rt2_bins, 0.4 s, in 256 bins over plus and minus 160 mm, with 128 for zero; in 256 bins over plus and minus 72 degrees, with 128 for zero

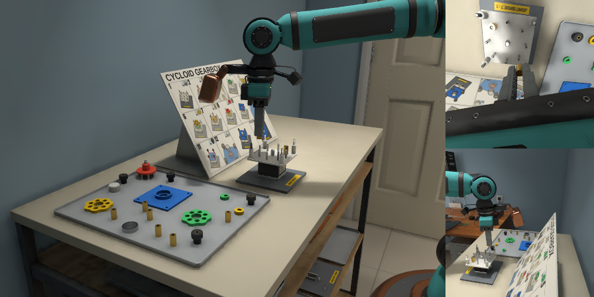R 525 337 137, 0 0 -100, -50 86 0, 11. Base. Camera -6 1088 399, 62 -72 -32, -76 -65 0

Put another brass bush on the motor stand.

0 128 128 124 128 128 128 254 128 128 128
